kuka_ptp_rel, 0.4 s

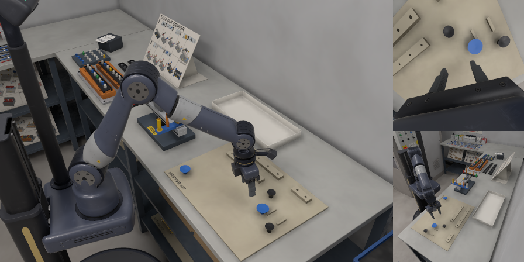R joints 20 39 79 4 55 -19, 552 -162 91, 14 1 -99, -5 -100 -1, 56. Torso joints 486. Camera 144 -961 972, 23 77 -59, 95 -30 -3

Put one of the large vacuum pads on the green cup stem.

PTP_REL {A1 4.15, A2 8.44, A3 -8.76, A4 0.58, A5 -0.50, A6 -2.99}
